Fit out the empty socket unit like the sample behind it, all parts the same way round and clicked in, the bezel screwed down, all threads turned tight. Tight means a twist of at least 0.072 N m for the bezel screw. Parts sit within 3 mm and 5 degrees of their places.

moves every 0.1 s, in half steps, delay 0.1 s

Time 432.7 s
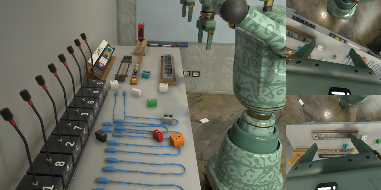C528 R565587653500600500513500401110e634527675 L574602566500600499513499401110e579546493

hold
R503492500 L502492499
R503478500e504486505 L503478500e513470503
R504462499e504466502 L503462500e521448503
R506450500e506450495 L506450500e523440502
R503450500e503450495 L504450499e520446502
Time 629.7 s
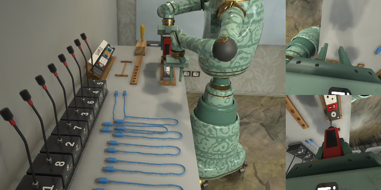C528 R532619602496594465600501491042e537584691 L541646559500600500400500508035e577583496

hold
hold
hold
hold
hold
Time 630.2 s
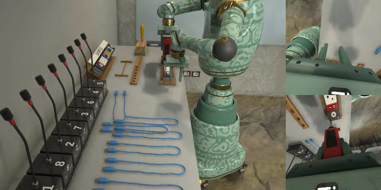C528 R532619602496594465600501491042e537584691 L541646559500600500400500508035e577583496

hold
hold
hold
hold
hold
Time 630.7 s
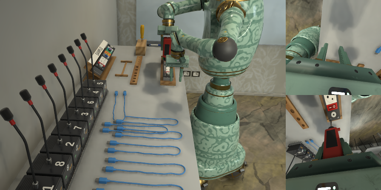C528 R532619602496594465600501491042e537584691 L541646559500600500400500508035e577583496

hold
hold
hold
hold
hold
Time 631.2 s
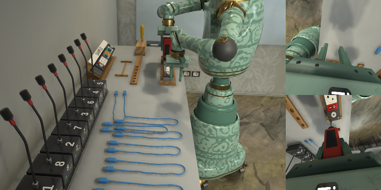C528 R532619601496594465600501493042e537584691 L541646559500600500400500508035e577583496

hold
hold
hold
R499508498
R499502498
R500500500499502498500
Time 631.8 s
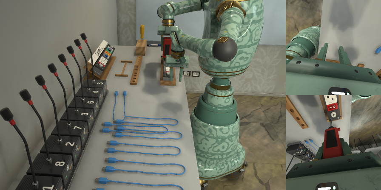C528 R532619602497594465600501493042e537584691 L541646559500600500400500508035e577583496

R500500500500498500500
R500498500500496500500
R500496500500494500500
R500494500500494500500
R501490502500494500500
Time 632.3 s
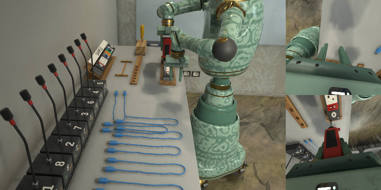C528 R532619601498594465600500496042e537584691 L541646559500600500400500508035e577583496

R503486500e502502499
R503484500e500500497
R510484499500502500500e497490500
R520482499500504500500
R533488499500506500500
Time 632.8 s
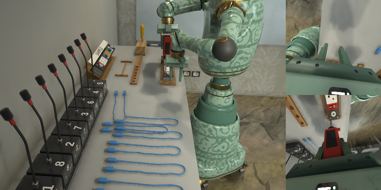C528 R533616601499594465600500497042e537583690 L541646559500600500400500508035e577583496

R541494497500508500500
R534500497500508500500
R523504499
R511504501
hold
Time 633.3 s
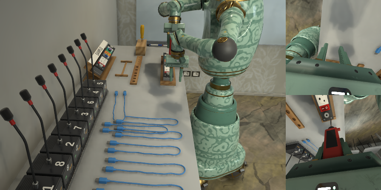C528 R541615601497594466600501492042e536581690 L541646559500600500400500508035e577583496

hold
hold
R500502500
R500508497
R502510499
R500510500
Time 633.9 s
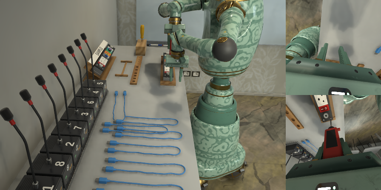C528 R541617600497594466600500492042e536582689 L541646559500600500400500508035e577583496

R501510502
R500512500
R500518500
R500524500
hold
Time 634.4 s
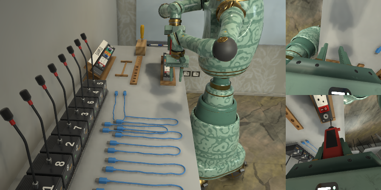C528 R542618601497594466600501492042e537583690 L541646559500600500400500508035e577583496

hold
R499524498
hold
hold
hold
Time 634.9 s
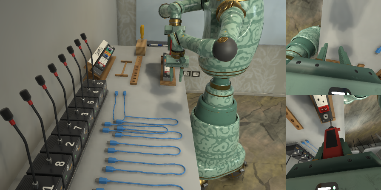C528 R542619601496594465600501492042e537583690 L541646559500600500400500508035e577583496

hold
hold
hold
hold
hold
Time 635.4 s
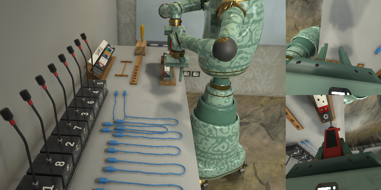C528 R542619601497594466600501492042e537583690 L541646559500600500400500508035e577583496

hold
hold
hold
hold
hold
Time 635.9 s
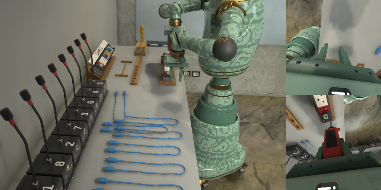C528 R542619601497594466600501492042e537583690 L541646559500600500400500508035e577583496

hold
hold
hold
hold
hold
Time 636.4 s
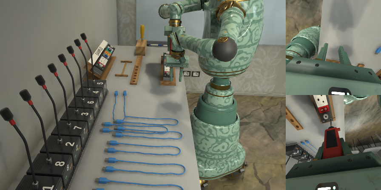C528 R542619601497594465600501492042e537584690 L541646559500600500400500508035e577583496

hold
hold
hold
hold
hold
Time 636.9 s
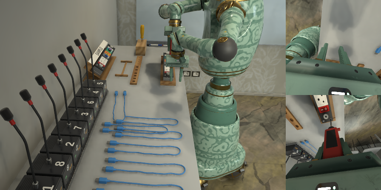C528 R542619601497594465600501493042e537584690 L541646559500600500400500508035e577583496

hold
R499510498
R499502498
R500500500500502500500
R500500500500500500500
R500498500500496500500
R502496499500494500500
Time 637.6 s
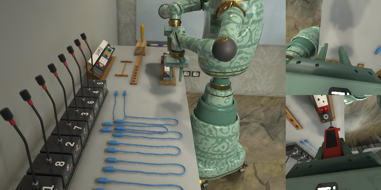C528 R541619601498594466600500495042e537583690 L541646559500600500400500508035e577583496

R502494499500494500500
R503490500500494500500
R501486502
R500484503
R496476514
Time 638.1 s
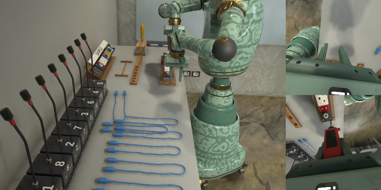C528 R542618600499594466600500498042e536582689 L541646559500600500400500508035e577583496

R490470532e499488530
R480470564
R471472593
R464476613500502500500
R462480620e530498611
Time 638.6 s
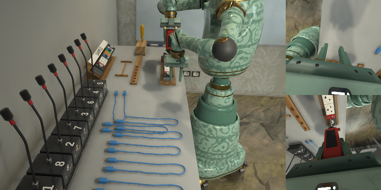C528 R536610616499594465600500498042e537579702 L541646559500600500400500508035e577583496

R462484623
R462488623500502500500
R461490624
R461492624502502499500
R461494624e559498576
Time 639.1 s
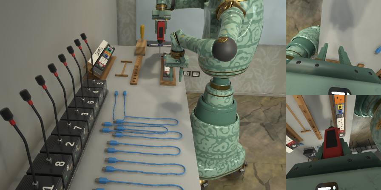C528 R526607650498594465600501496042e548578731 L541646559500600500400500508035e577583496

R459494623501502502500e560502565
R459496623
R461496624502502499500
R462500626502502499500
R461500624501504502500
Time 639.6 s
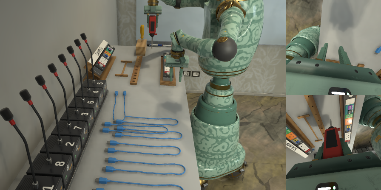C528 R515606683498594465600500495042e564578749 L541646559500600500400500508035e577583496

R461500624
R461500624
R461504624500502500500
R461506619
R468506605503502500500
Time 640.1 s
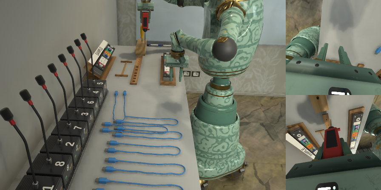C528 R503607720497593464600500493042e572576755 L541646559500600500400500508035e577583496

R474508587503502500500
R480508564
R487506540
R493500519
R500498506
